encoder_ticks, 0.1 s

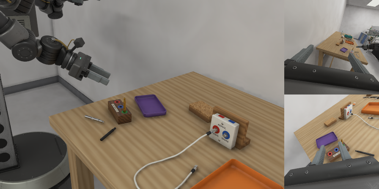R joints 60 124 -119 135 32 -26 -97, 289 -632 148, 80 -36 -48, -43 -90 -6, 42. L joints 51 38 -41 144 -41 -28 -92, 447 23 318, 42 -91 -7, -91 -42 -3, 110. Torso joints 691. Camera -10 -1475 529, 42 79 -45, 89 -45 3
2728,3460,694,3584,2411,1752,947,42,2634,2478,1583,3681,1587,1731,1006,110,691

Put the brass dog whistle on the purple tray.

2748,3402,652,3546,2437,1661,946,42,2633,2478,1584,3682,1587,1731,1006,110,691
